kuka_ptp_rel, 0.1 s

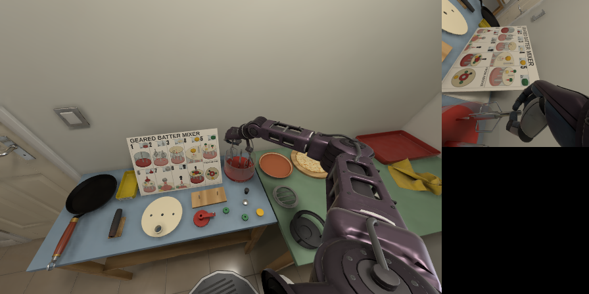R joints 69 58 -80 86 76 -35 -25, 600 -269 218, 32 -18 -93, 66 75 8, 0, tips 14 29 91, 16 46 92, 5 38 53, -9 36 47, -18 35 43. Torso joints 758. Base. Head -21 44. Camera 128 -32 703, 67 -25 -70, -36 -93 0

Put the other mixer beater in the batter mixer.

PTP_REL {A1 -0.83, A2 -0.35, A3 -0.12, A4 -0.57, A5 -0.35, A6 0.92, A7 -0.10}
